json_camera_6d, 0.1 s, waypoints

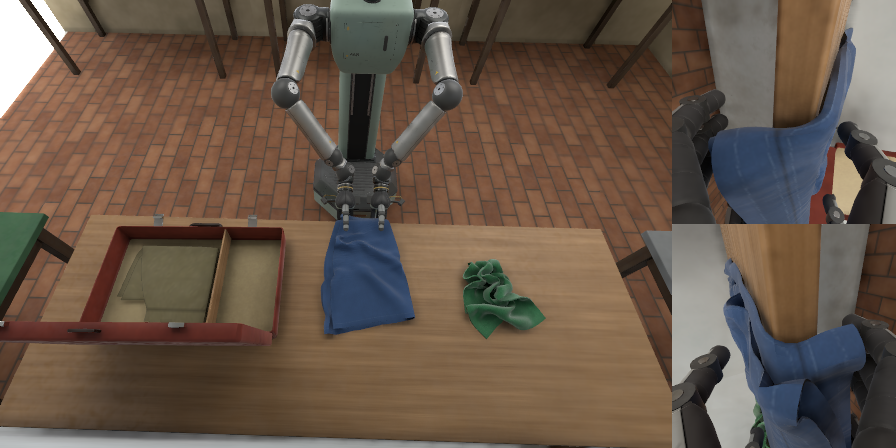R 37 22 1286, 0 98 -19, 0 19 98, 103, tips 0 -61 145, 23 59 147, 0 60 147, -23 60 147. L 167 21 1300, -7 98 -18, 0 -19 -98, 102, tips 0 60 145, 23 -60 147, 0 -60 147, -23 -60 147. Base. Camera 1100, 1 -51 -86
{"right": {"position": [0.037, 0.022, 1.286], "rotation": [-1.000, 0.002, 0.003, 0.003, 0.187, 0.982], "gripper": 0.103, "thumb": [0.000, -0.061, 0.145], "index": [0.023, 0.059, 0.147], "middle": [0.000, 0.060, 0.147], "ring": [-0.023, 0.060, 0.147]}, "left": {"position": [0.167, 0.021, 1.300], "rotation": [0.998, 0.066, -0.017, -0.004, -0.185, -0.983], "gripper": 0.102, "thumb": [0.000, 0.060, 0.145], "index": [0.023, -0.060, 0.147], "middle": [0.000, -0.060, 0.147], "ring": [-0.023, -0.060, 0.147]}, "base": [0.000, 0.000, 0.000]}

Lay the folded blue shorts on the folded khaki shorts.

{"right": {"position": [0.036, 0.015, 1.288], "rotation": [-1.000, 0.000, 0.004, 0.004, 0.183, 0.983], "gripper": 0.091, "thumb": [0.000, -0.057, 0.145], "index": [0.023, 0.051, 0.147], "middle": [0.000, 0.052, 0.147], "ring": [-0.023, 0.052, 0.147]}, "left": {"position": [0.167, 0.016, 1.301], "rotation": [0.998, 0.066, -0.015, -0.003, -0.183, -0.983], "gripper": 0.090, "thumb": [0.000, 0.056, 0.145], "index": [0.023, -0.053, 0.147], "middle": [0.000, -0.051, 0.147], "ring": [-0.023, -0.053, 0.147]}, "base": [0.001, 0.001, 0.000]}
